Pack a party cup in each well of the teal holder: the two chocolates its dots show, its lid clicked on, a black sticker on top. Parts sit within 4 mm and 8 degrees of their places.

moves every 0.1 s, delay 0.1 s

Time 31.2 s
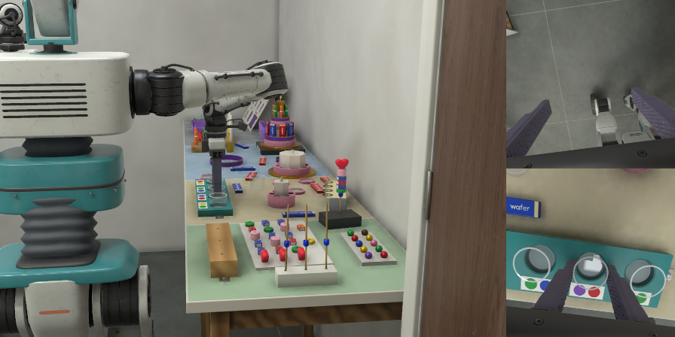C514 R472631693500600499512499401050e510539634 L336565660500600500599500513128e276510616

hold
hold
hold
R500487500
R502475502500499500503
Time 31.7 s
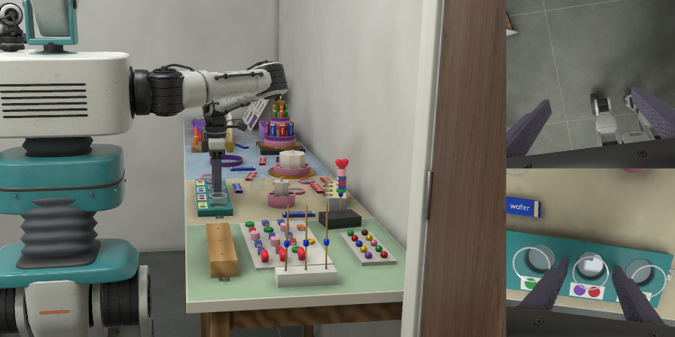C514 R471631693500600499512499401070e510539634 L336565660500600500599500513128e276510616

R509473510501496497500
R518477519501493493506
R525485528501489491500
R529493533502487490500e487493514
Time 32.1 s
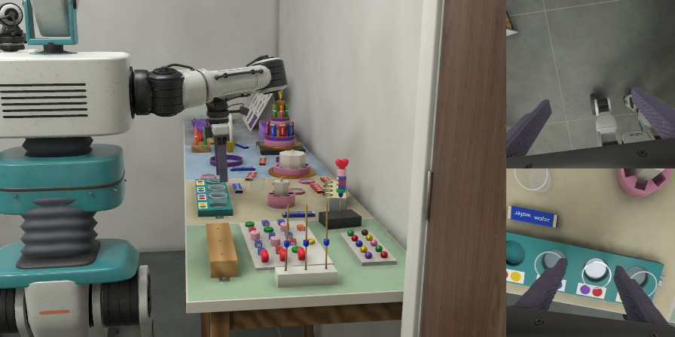C514 R477620699506600501520500402076e510535634 L336565660500600500599500513128e276510616

R530498535503487490500
R530499536504487489500
R530500535505486489500
R530500535506486490500
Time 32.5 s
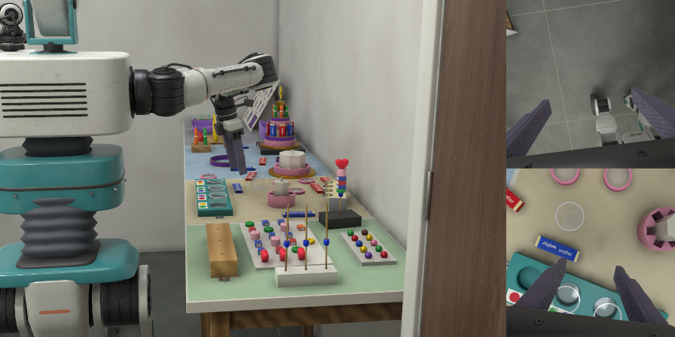C514 R490619714521598508539499408076e504534641 L336565660500600500599500513128e276510616

R529501535506487491500
R527503533506487491500
R521507527505490493500
R515509518504493495500
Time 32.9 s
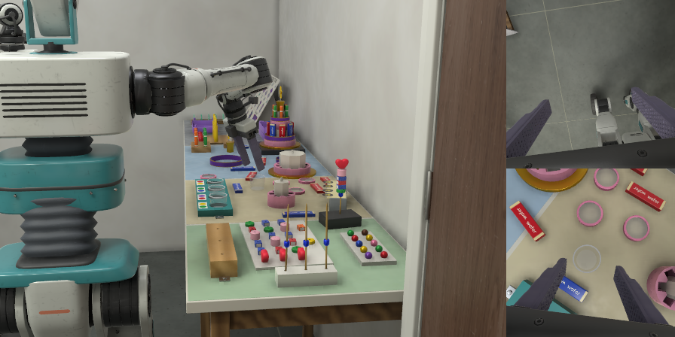C514 R502620729531593521556500417076e500536644 L336565660500600500599500513128e276510616

R507506509
R502503503501499499500
hold
hold
